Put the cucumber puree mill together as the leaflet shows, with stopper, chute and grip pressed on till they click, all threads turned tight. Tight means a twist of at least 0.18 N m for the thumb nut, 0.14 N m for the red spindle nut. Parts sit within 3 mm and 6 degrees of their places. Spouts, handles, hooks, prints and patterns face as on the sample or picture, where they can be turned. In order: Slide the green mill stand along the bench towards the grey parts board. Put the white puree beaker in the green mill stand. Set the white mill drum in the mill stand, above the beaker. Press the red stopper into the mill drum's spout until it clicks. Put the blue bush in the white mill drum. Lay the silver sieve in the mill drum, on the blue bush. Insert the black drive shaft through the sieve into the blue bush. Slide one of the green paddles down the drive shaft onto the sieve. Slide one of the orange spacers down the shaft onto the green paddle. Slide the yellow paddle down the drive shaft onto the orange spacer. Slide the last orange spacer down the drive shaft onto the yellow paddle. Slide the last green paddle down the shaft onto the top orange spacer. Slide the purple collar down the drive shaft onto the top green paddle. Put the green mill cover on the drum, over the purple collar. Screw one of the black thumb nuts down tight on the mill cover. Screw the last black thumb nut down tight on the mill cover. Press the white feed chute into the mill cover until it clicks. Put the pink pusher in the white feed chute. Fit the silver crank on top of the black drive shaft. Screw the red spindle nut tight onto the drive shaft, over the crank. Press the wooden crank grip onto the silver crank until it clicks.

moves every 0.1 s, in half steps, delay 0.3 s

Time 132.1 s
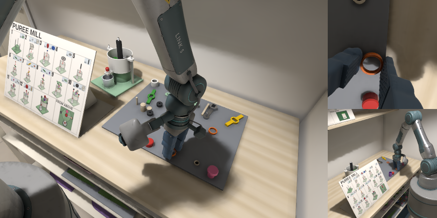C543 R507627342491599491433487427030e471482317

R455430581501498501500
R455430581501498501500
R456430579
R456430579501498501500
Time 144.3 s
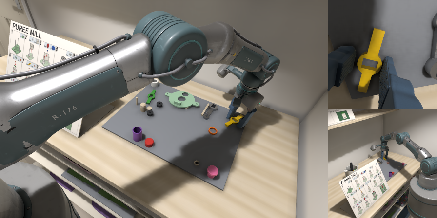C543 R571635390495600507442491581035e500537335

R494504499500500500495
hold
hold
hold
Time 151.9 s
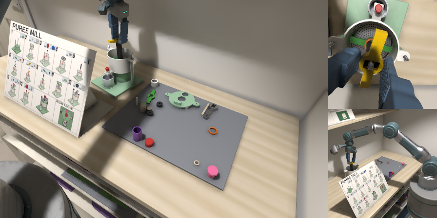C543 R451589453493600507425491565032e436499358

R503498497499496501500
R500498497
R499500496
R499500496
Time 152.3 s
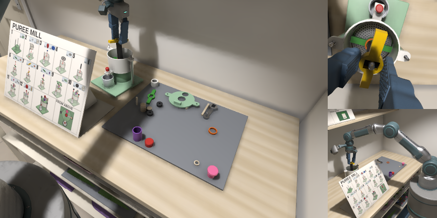C543 R451589453493600507424490564032e436499358

hold
hold
R499512496
R499528496499498499500
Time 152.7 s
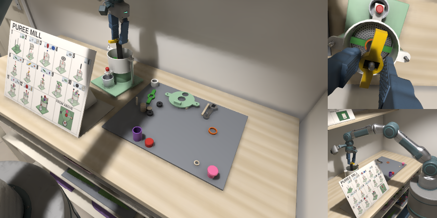C543 R451589453492600506424490564032e436499359

R501554496499496499500
R500568497499496499500
R500566497499496499500
R500556497
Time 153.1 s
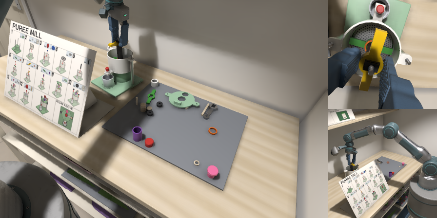C543 R450595453493600505422491563032e436502360

R502540496501498499500
R502524496501498499510
R500508497501500499505
hold
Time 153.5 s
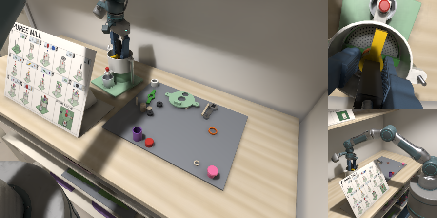C543 R450608453494600504421492561032e436506363

hold
hold
hold
hold
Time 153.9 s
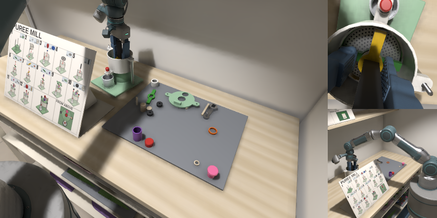C543 R450610453494600505421493561037e436507364

hold
R500484497
R499470499
R497444497
R499424496
R502406496
R503402495
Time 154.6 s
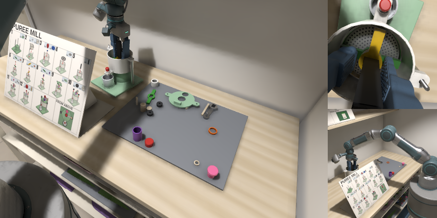C543 R450606453494600505421493561037e436504362

R511418488499498501500
R524442476499496501500
R550476456500494500500
R568500438500492500500
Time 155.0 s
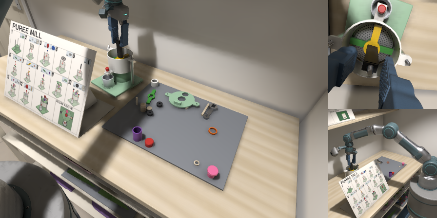C543 R450587453495600505421493561037e435498358

R580514427501490502500
R583516425501488502500
R584516423500488500500
R585516423498490501500
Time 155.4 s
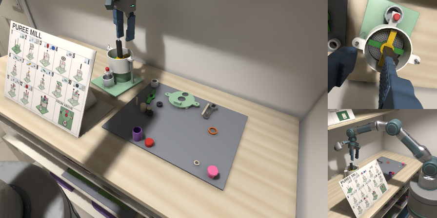C543 R462583443494600505418492557037e441491350

R586518425498490501500
R586518425500488500500
R585516426500488500500
R585516424500490500500
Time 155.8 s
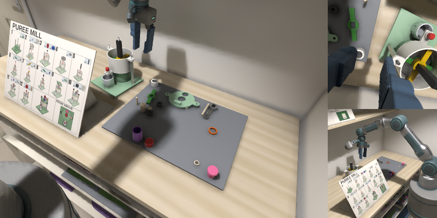C543 R480587428492600505414491550037e449487343

R585516424500490500500
R583516425500490500500
R584516425500488500500
R584518424498488501500
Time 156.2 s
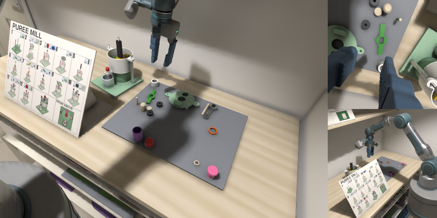C543 R498592412491599505410489542037e458486336

R583518425498490501500
R582518426500490500500
R582522426500490500500
R580528429500490500500
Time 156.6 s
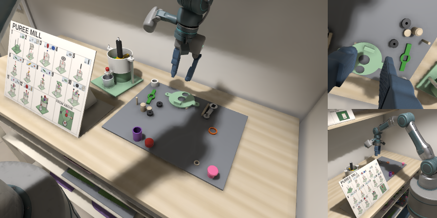C543 R517596396489599504407488534037e468487330

R572544436499490498500
R563560444499492498500
R548572458497494499500
R533578468498496501500
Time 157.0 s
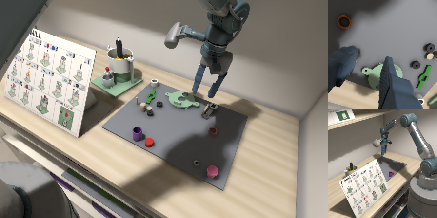C543 R534602381488599504404487526037e478492325

R517580481499496498500
R509578488
R501560496
R499538498
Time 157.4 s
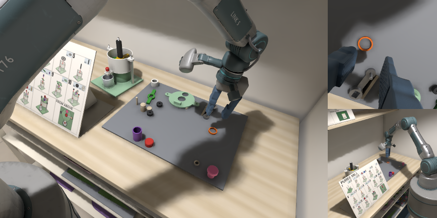C543 R544618373487599503403486522037e487502326

R498516501
hold
hold
hold
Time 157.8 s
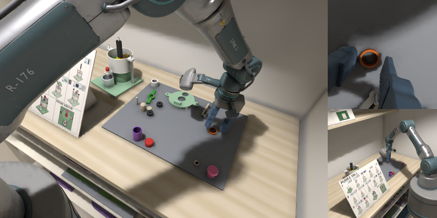C543 R545630372488599503403487522037e490507327

hold
hold
R494496502
hold
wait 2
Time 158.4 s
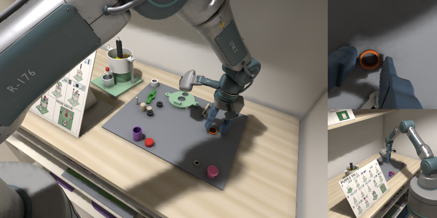C543 R545630372488599503403488522037e490507327

R497504499
R498512501
R500518500
R500520500
R497514499
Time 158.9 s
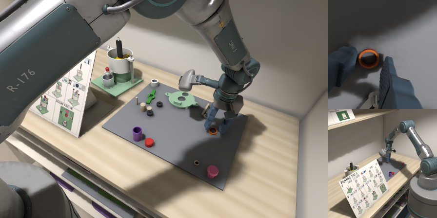C543 R545631372488599503403488522037e490508328

R497508499
R496504499
R496504499501500502500
hold
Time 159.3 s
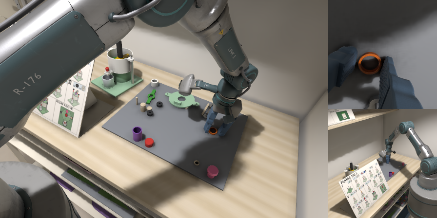C543 R545634372488599503403488522037e491510329

R496504499501500502496
hold
R496504499501500502491
hold
